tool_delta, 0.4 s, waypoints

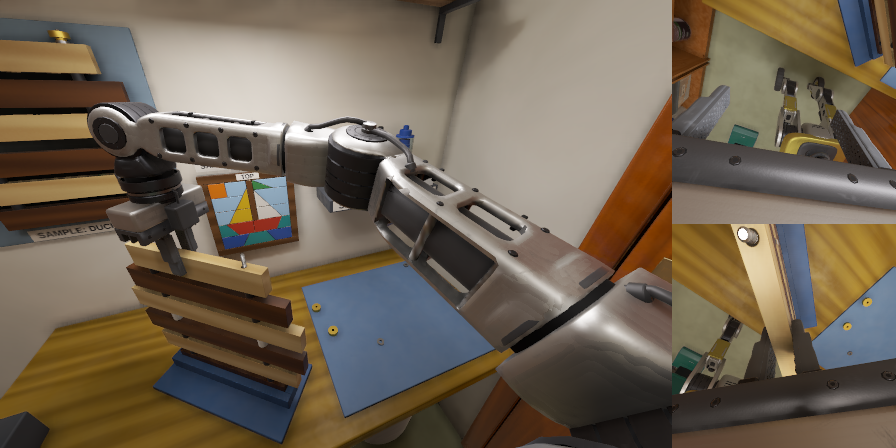R -253 244 310, 0 100 0, 30 0 95, 18. L -340 134 38, 0 100 0, 85 0 53, 110. Base. Head -32 29. Camera 580, 0 48 88, 100 0 0

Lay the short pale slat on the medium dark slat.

R500500497500500500513 L500500500 B500500500
